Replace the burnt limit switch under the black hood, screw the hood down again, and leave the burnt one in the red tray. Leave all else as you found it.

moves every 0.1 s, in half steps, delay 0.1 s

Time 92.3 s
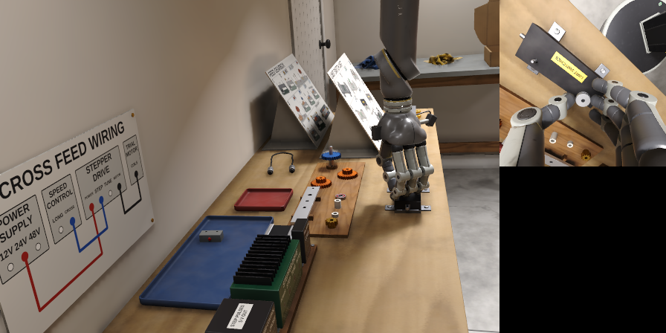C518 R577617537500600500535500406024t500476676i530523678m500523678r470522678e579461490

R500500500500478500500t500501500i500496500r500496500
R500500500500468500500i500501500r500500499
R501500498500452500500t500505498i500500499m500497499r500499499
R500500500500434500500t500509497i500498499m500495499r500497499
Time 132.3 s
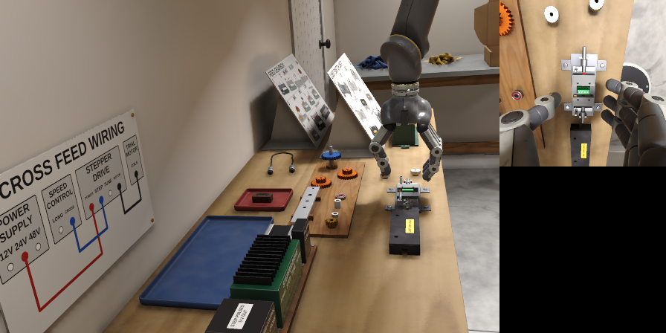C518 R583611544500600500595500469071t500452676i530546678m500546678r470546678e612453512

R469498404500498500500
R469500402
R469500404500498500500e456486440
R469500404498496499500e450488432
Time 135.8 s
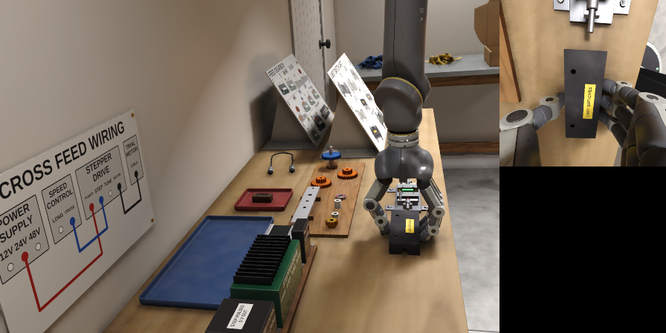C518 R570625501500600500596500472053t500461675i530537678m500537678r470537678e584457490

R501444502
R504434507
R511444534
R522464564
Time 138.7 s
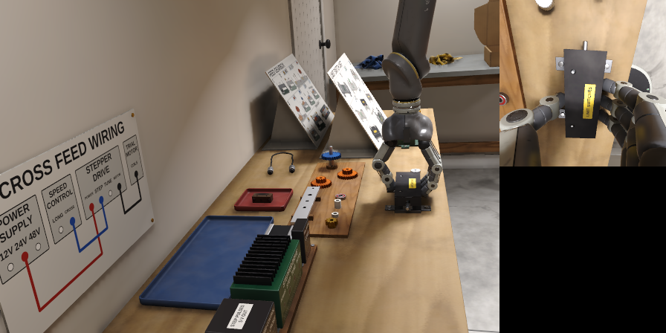C518 R585621548500600500596500472053t500461675i530537678m500537678r470537678e601461514

R500508500
R500506500
R500504500
hold
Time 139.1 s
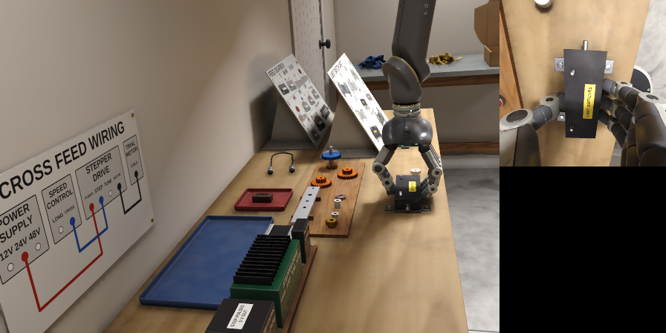C518 R585623548500600500596500472053t500461675i530537678m500537678r470537678e600462515

hold
Rt500508498i500495499m500495499r500495499
Rt500503500i500498500m500498500r500498500
Rt500499500i500501500m500501500r500501500
Rt500498500i500502500m500502500r500502500
Rt500497500i500504500m500504500r500504500
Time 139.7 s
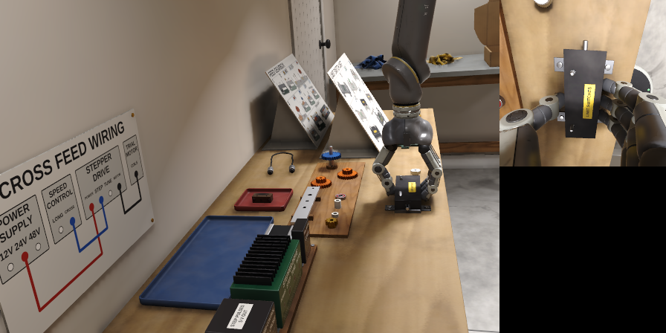C518 R585623548500600500596500472057t500459676i530539678m500539678r470539678e600462515

Rt500496500i500505500m500504500r500504500
hold
Rm500502500r500502500
hold
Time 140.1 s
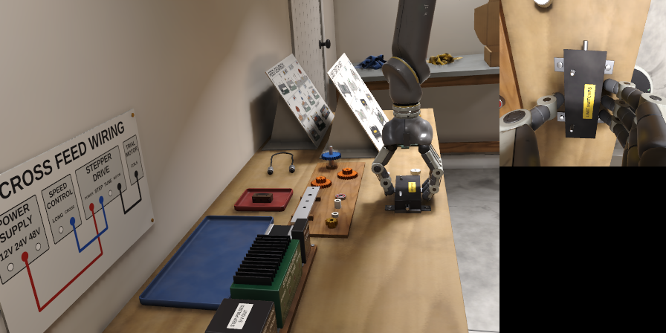C518 R585623548500600500596500472064t500455676i530543678m500543678r470543678e600462515

Rm500501500r500501500
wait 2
R500488500
R500476500
R500470500
R500472500
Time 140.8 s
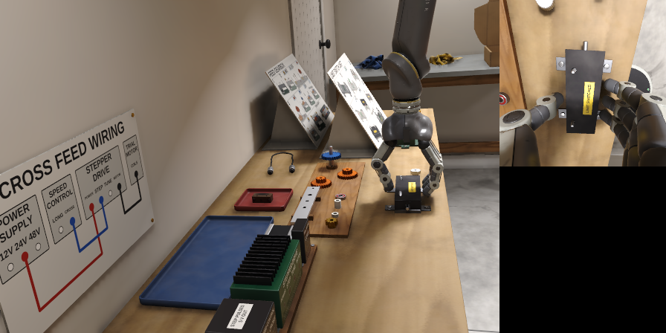C518 R585619548500600500596500472064t500455676i530543678m500543678r470543678e601459513

R500484500
R500496500
R500500500
hold
R500496500t500504500i500496500m500496500r500496500
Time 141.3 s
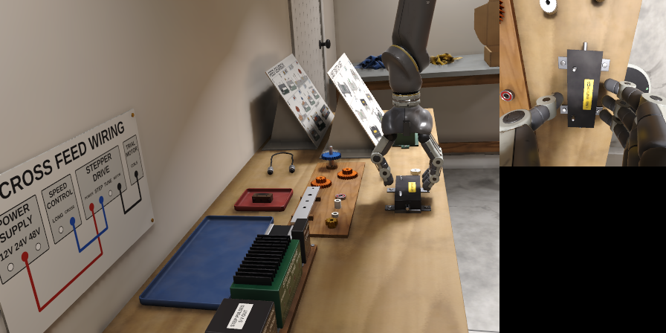C518 R585617548500600500596500472064t500455676i530543678m500543678r470543678e602457511

R499484502t500512500i500488500m500488500r500488500
R499472504500496500500i500488500r500488500e517482490
R499470512500478500500t500501500i500499500m500500501r500499500e524484496
R500476521500456500500t500505499i500498499m500498500r500498499
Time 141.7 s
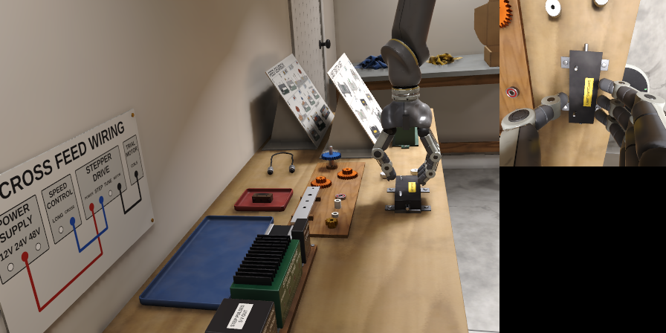C518 R585612549500600500598500479046t500464676i530533678m500533678r470533678e605454510

R499484527500436500500t500504500i500496500m500496500r500496500
R498492529500424500500t500503500i500497500m500497500r500498500
R498498531500420500500t500506499i500496500m500496499r500496500
R497500534498420499500t500501500i500499500m500499500r500499500
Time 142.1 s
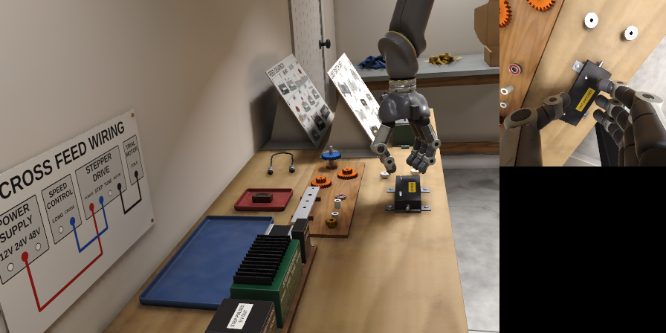C518 R584610555500600501594500533041t500467676i530531678m500531678r470531678e611455514

R497500534498420499500t500505499i500497499m500497499r500497499
R497500534500418500500t500500501i500499500m500499500r500499500
R499500533499418502500t500503500i500498500m500499500r500498500e537514533
R499500535499420502500t500499501i500501501m500501501r500501501e538516534
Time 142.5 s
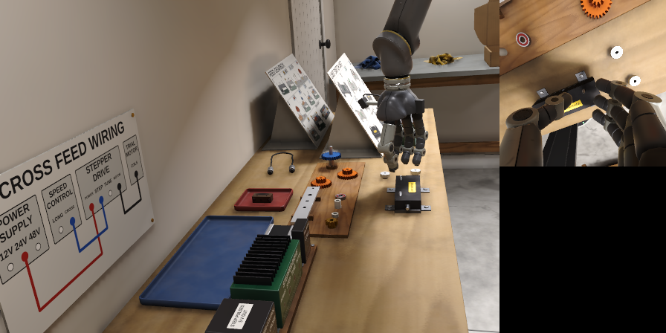C518 R584610563500600500557500582036t500470676i530529678m500529678r470529678e617458521

R499500535500420500500i500500501m500500501r500500501e535518531
R497500534500418500500m500499500
R497500534500420500500t500499500i500499500
R497500534500420500500
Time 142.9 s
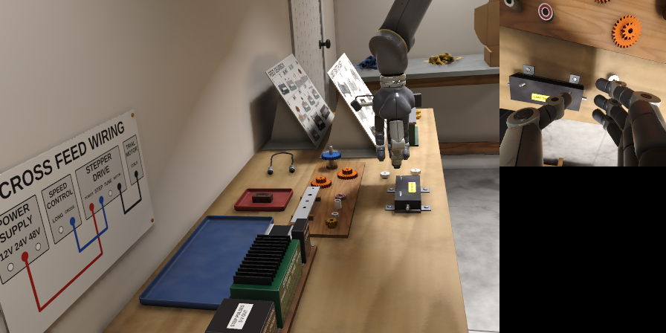C518 R583610570500600500498500600037t500469676i530529679m500529678r470529679e624462527

R497500534500418500500
R499500535499418502500
R499500535499420502500
R499500535500420500500
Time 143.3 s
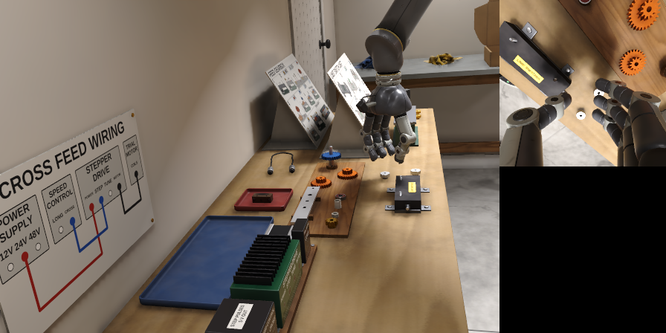C518 R582610578500600500439500580037t500469676i530529678m500529678r470529679e631467533

R497500532500418500500e528526525
R497502532502420501500e528528525
R498510529502432501500
R498518522500446500500
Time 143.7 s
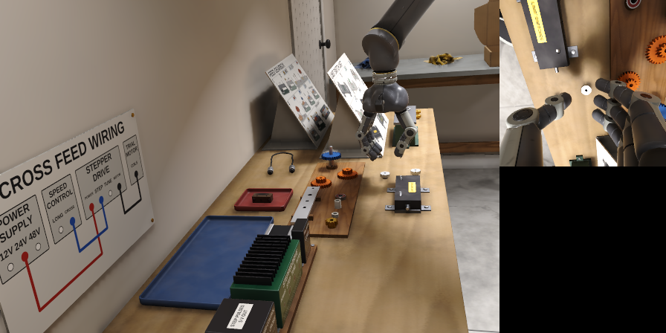C518 R582610585500600500405500533037t500469676i530529678m500529678r470529679e636473538

R499528512500470500500
R499530504
R500520500
hold
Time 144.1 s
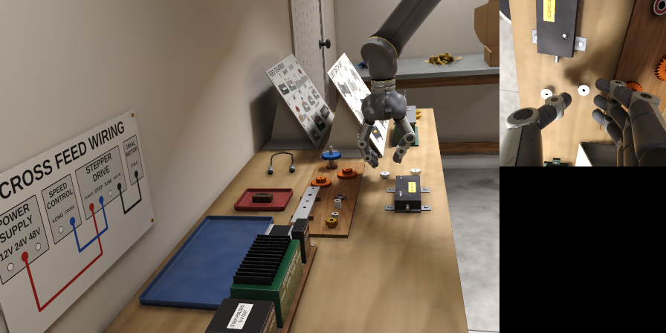C518 R582616587500600500402500520037t500469676i530529678m500529678r470529679e635478541

hold
hold
R500512500
R500526500
R500534500500498500500
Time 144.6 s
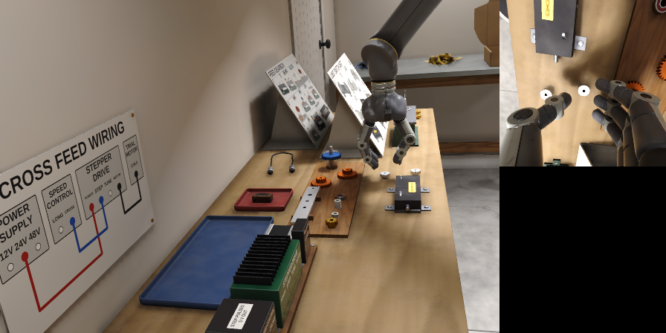C518 R582618587500600500402500520037t500469676i530529678m500529678r470529679e635479542

R498534499
R498530499
R501524498
R501514498
